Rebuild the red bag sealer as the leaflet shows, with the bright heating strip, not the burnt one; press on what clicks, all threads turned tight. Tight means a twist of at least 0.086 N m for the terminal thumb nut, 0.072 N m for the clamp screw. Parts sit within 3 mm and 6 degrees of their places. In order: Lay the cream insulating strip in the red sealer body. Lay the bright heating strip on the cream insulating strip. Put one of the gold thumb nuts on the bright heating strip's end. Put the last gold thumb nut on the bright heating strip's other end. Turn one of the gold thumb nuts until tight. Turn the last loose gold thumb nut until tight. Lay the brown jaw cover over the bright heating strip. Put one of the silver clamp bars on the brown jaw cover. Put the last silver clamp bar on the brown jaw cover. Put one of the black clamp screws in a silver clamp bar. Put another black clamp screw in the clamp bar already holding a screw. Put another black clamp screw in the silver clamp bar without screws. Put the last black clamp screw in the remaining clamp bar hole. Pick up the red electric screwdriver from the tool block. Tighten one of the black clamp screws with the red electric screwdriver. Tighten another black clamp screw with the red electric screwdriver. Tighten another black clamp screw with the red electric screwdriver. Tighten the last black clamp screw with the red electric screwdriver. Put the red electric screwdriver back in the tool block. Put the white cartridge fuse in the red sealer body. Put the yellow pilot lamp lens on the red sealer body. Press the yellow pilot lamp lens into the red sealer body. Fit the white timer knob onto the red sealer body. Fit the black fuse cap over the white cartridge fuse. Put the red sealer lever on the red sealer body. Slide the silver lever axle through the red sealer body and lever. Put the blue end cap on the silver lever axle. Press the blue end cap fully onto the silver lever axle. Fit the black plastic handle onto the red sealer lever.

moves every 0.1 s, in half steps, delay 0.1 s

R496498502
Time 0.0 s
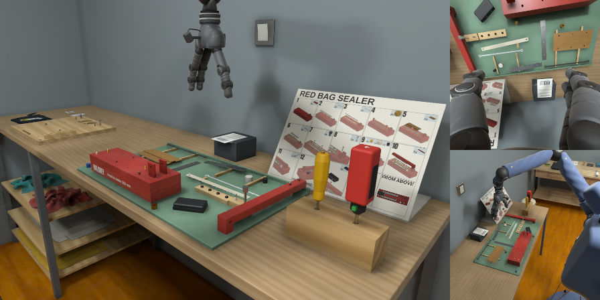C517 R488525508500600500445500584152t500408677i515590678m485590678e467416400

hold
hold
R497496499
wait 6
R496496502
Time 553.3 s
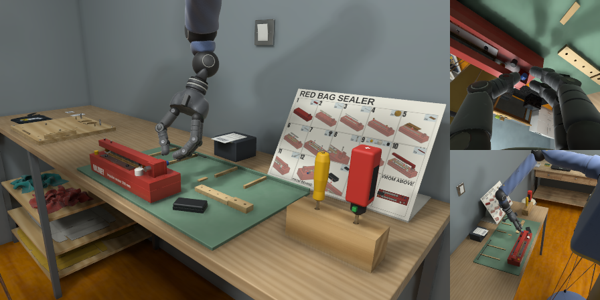C517 R463565477466587464592522466017t500480676i515518678m485520678e491421422

R493492494496522486500t500491500i500509500m500508500
R488488488493544475500t500482500i500518500m500517500
R486488484493552470500t500475500i500525500m500524500
R487490486495552469500t500475500i500526500m500526500
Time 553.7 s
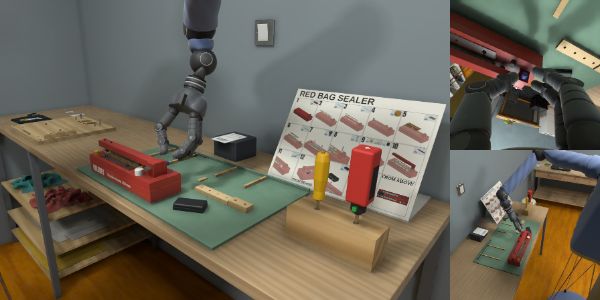C517 R462564475469590468584510447038t500468677i515529678m485530678e494422413

R486490489496552471500i500518500m500518500
R486490489497554473500e514504454
R487490486497554475500e512504453
R487490486498556477500
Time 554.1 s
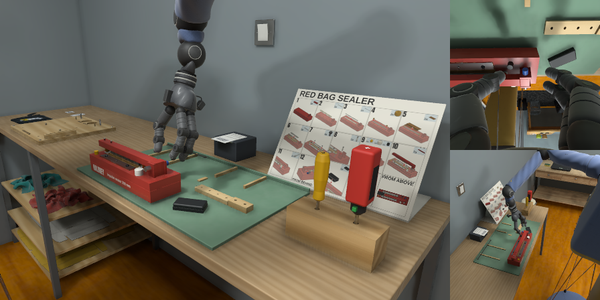C517 R460562472478594476557492418080t500448677i515550678m485551678e497422403

R487490486501556478500
R487490486501556478500
R487488486502556479500
R487490486504556480500e507506457
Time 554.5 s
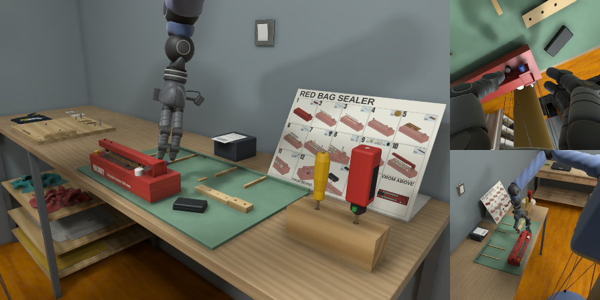C517 R458561469486598484516486402081t500448677i515551678m485551678e499424392

R488492488505556482500e506508460
R487492486505558482500e503510459
R486494484506558484500e504510461
R487496486509556485500
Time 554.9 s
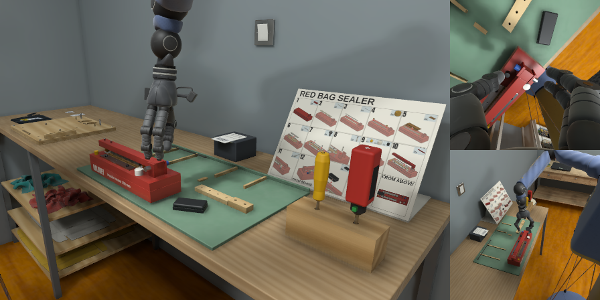C517 R456559466494600493471492405081t500448677i515551678m485551678e500425384

R488508488508548488500
R493506494507538492500
R493514499505522496500
R498512501
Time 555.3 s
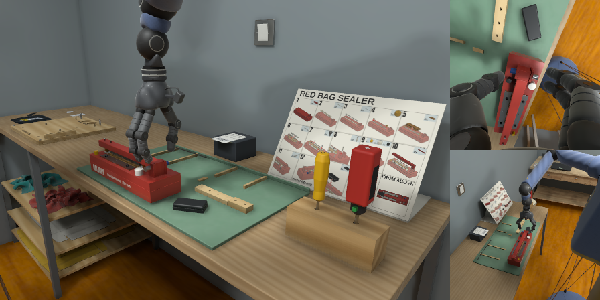C517 R454561464500600500441500419081t500448677i515551678m485551678e501429380

R498508501
hold
hold
hold
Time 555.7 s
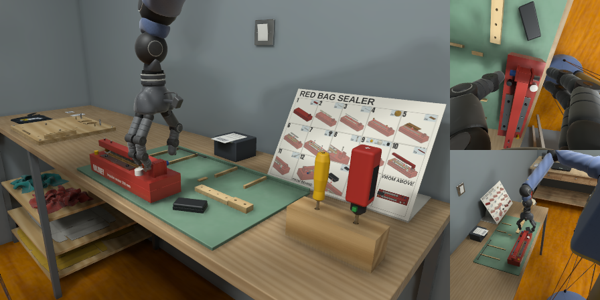C517 R455563464500600500441501420081t500448677i515551678m485551678e501430380

hold
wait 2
R497506499
R497516497
R497524497
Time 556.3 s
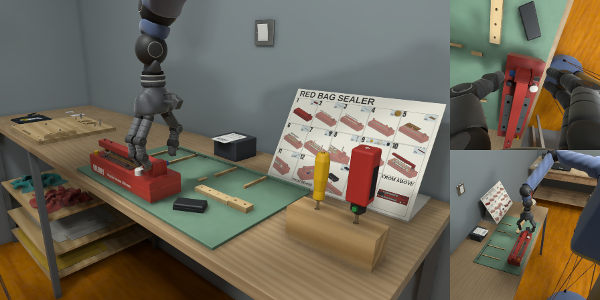C517 R455565464500600500441500420081t500448677i515551678m485551678e501432379

R497526499e497512503
R496522502e497512503
R496514502
hold
